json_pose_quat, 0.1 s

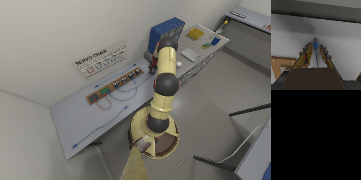R 524 -425 822, 1 0 -100, -98 -21 -1, 32. Base. Camera 32 150 1728, 39 -26 -88, -55 -84 0
{"arm": {"position": [0.524, -0.425, 0.822], "rotation": [0.002, -0.777, 0.630, -0.001], "gripper": 0.032}, "base": [0.000, 0.000, 0.000]}

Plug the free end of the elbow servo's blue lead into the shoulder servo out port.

{"arm": {"position": [0.525, -0.426, 0.822], "rotation": [0.002, -0.779, 0.627, -0.001], "gripper": 0.000}}
